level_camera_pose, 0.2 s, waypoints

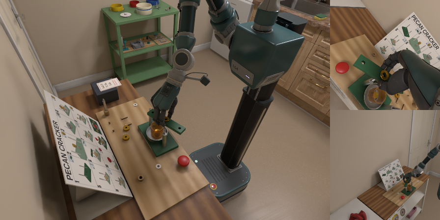R 13 555 519, -1 100 -1, -62 -2 -78, 27, tips 15 28 124, 23 70 125, 6 70 125, -10 43 56, -22 42 51. Base. Camera 746, 1 70 71, 100 -2 0
R503639380499600499438498422027t500500500i500500500m500500500r500500500l500500500 B500500500

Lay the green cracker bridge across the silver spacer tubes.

R500637386499600499426499433013t501513496i499494499m500493498l501500501
